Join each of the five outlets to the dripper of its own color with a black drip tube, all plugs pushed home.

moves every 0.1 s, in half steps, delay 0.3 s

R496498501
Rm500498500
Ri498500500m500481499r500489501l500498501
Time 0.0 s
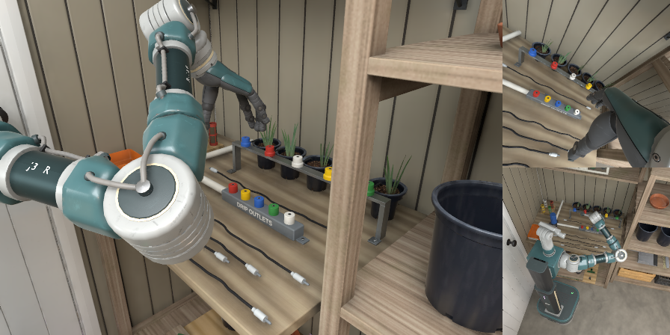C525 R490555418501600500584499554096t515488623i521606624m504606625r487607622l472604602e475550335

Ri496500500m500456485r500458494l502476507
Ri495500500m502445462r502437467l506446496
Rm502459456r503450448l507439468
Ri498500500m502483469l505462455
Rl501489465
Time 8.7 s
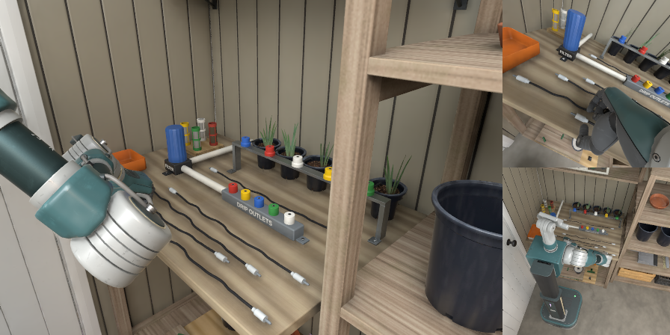C525 R427616448482597519573500568015t517526606i517568608m506544575r490540566l478539560e457569350

R498506502500502498500
R499508504
R499508504
R499508504
R499510504500502500500
R496512503
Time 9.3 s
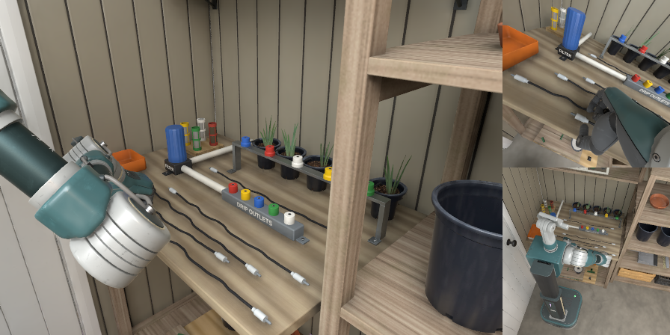C525 R427617449483597519574500567015t517526606i517568608m506544575r490540566l478539560e456570350

R496512503
R498510500
R498510500
R498510500
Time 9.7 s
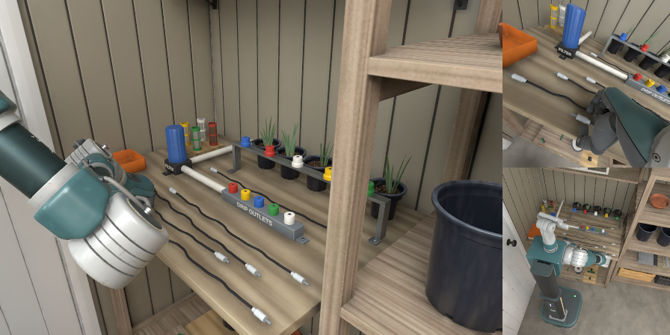C525 R427619449483597519575500567015t517526606i517568608m506544575r490540566l478539560e455571350

R498500500
Ri500500501
hold
hold
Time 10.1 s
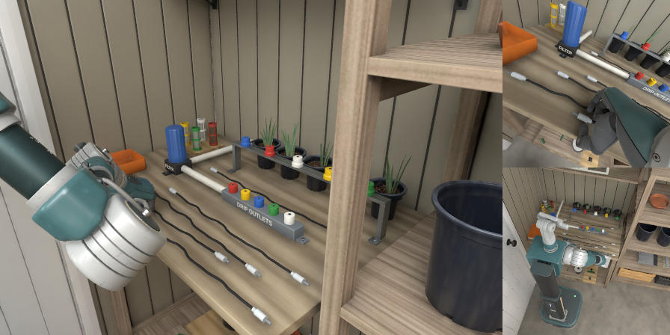C525 R427620450483597520575499567014t517526606i517568607m506544575r490540566l478539560e455571350

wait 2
Rt500502500i500498500
Rt500505500i500495500
R498498500
Ri501495500
Ri501495500
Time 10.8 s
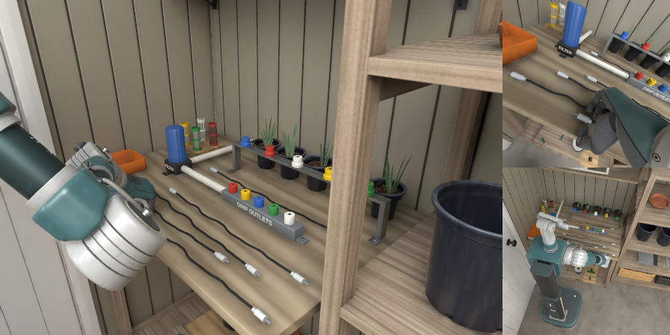C525 R427620450483597519575500567013t517527606i517567608m506544575r490540566l478539560e455571350

Rt501501500i501495500
Rt500502500i500495500
Rt500503500i500495500
Rt500503500i500495500
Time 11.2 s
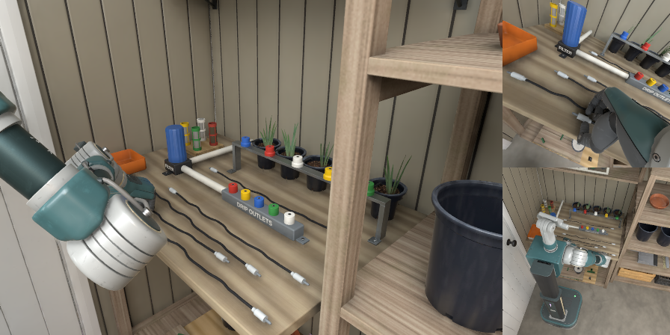C525 R427620449483597519575500567006t517531606i518561608m506544575r490540566l478539560e455571350

Rt500503500i501495500
Rt500500499i500498499
Rt501506496i502493495m500500498r500500499l501500498
Rt501511493i502489492m500500497r500500497l501500497
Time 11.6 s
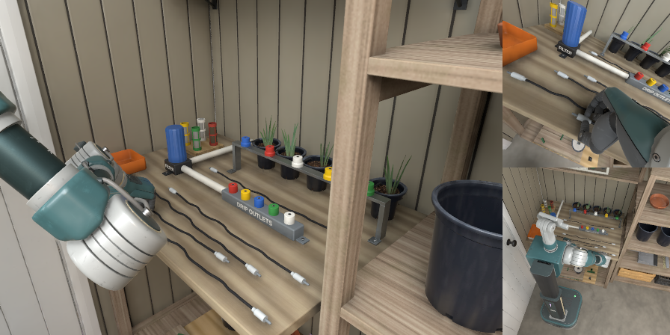C525 R427620450483597519575500567001t517534607i518556609m506544575r490540566l478539560e455571350

Rt502514492i503487491m500500497
Rm500500497r500500497l501500497
Rt501515492i500486491m500500497r500500497
Rm500500497l501500498
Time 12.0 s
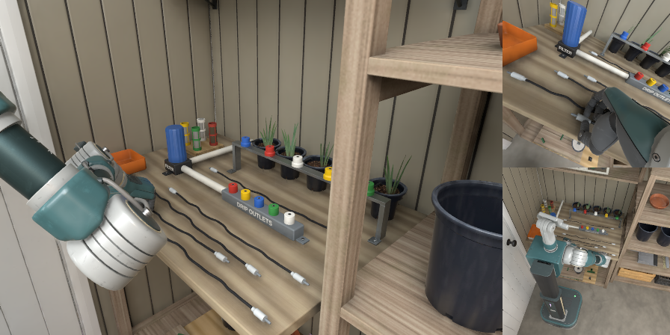C525 R427620450483597519575500567001t518534606i522555608m506544572r490540564l479539558e455571350

Rm500500497r500500497l500500498
hold
Rm500500497r500501497l500500498
hold
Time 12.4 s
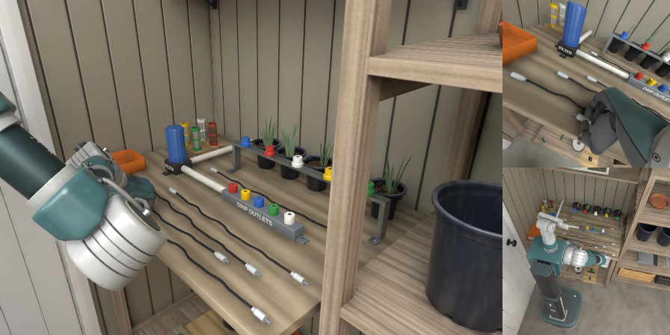C525 R427620450483597519575500567000t518534607i519555608m506544569r491540561l480539555e455571350

Rm500500497r499501498l500501498
hold
R496498501t503524484i504479484m500501499r499502499
R496494501t505531475i506473475l500501500
R498488500t505531474m500501499
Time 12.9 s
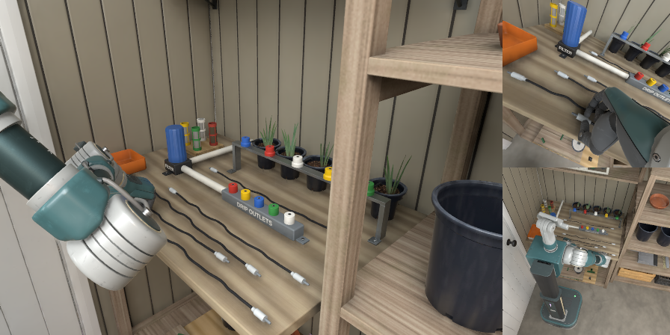C525 R427620450483597519575500567001t518534607i519555608m506544565r490541557l479539552e455571350

R498482500t505532473i507472474l500501499
R498462498t504529477i507470473l500501499
R496432501t504528478i508469472r500500499
R495400505493498495500e524478539
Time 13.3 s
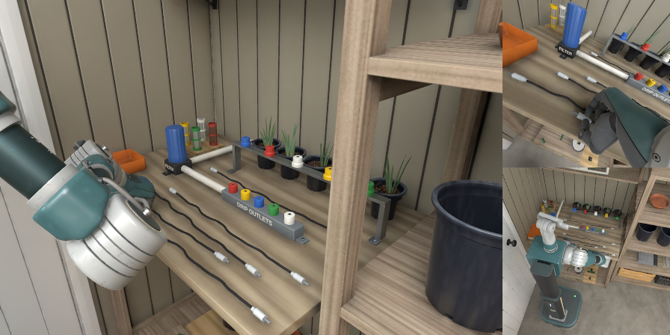C525 R427619450483597519575500567000t518537605i519556609m506545564r490543557l478541552e455571350

R487378510486498488500e526472577
R482368515481496483500e521468610
R478366518478496479500e512460630
R480382515479496481500e505456623
